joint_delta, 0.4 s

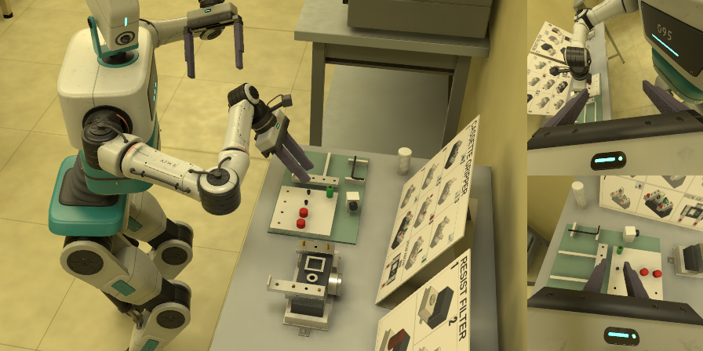R joints 87 35 -83 118 -127 100 92, 525 -153 76, 59 -16 -79, -26 -97 0, 40. L joints 68 42 -22 128 -65 90 -25, 303 60 261, 1 -77 -63, -92 25 -32, 128. Torso joints 289. Base. Camera 368 -1552 1269, 3 76 -65, 100 -5 -2

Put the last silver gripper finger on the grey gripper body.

R480430480435465484513500 L499500501500501499499500 B500500500
